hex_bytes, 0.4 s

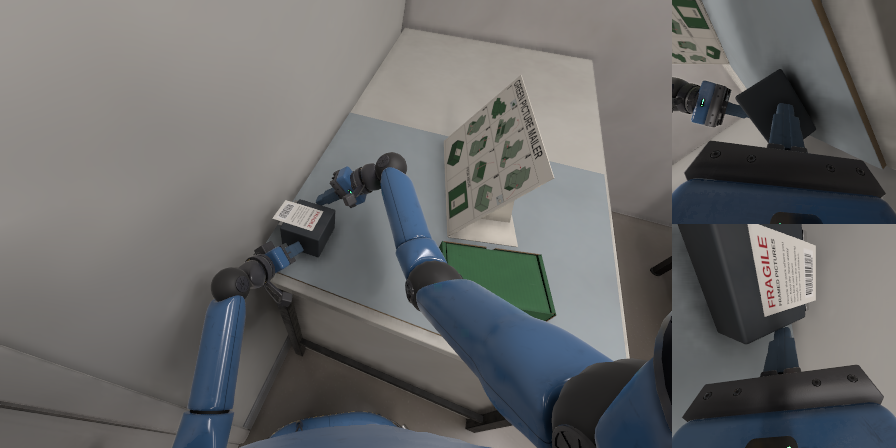R -40 678 583, -77 63 10, -60 -76 24, 0. L -102 702 439, 48 51 71, -72 69 0, 0. Base. Camera 763, 0 81 59, 100 0 0

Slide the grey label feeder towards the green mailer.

8177D87CB81081B807FFF8357DB808800800800FFF7FD802803
